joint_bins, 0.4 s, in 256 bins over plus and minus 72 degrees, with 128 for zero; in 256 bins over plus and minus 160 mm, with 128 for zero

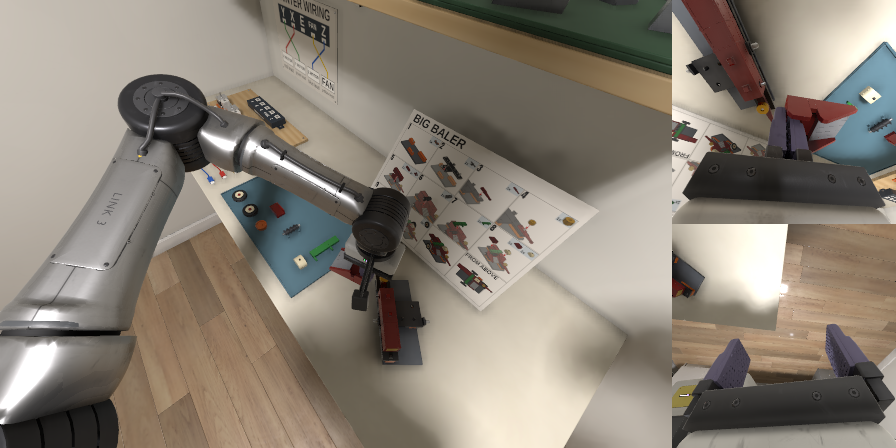R joints 143 72 -114 134 119 -99 61, 317 -317 318, 0 0 -100, 0 -100 0, 94. L joints 105 33 -111 116 96 -73 -95, 447 109 131, 0 0 -100, -8 100 0, 2. Torso joints 423. Base. Head 34 54. Camera 221 41 603, 49 33 -81, 55 -83 0

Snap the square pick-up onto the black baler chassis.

128 128 128 128 128 128 128 255 125 115 133 124 128 127 88 1 128 128 128 128 128 128
